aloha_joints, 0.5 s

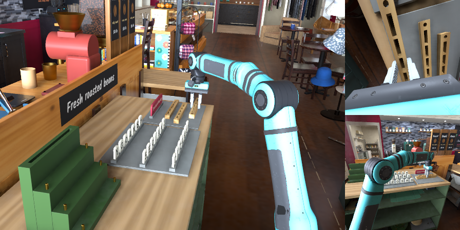R joints 32 21 73 0 86 35, 744 -431 81, 0 0 -100, 92 39 0, 25. Base. Camera -20 912 624, 52 -77 -36, -82 -57 5
[0.561, 0.362, 1.272, -0.003, 1.502, 0.607, 0.23, 0.000, 0.000, 0.000]

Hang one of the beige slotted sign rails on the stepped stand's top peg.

[0.409, 0.249, 1.350, -0.001, 1.541, 0.757, 0.00, 0.000, 0.000, 0.000]
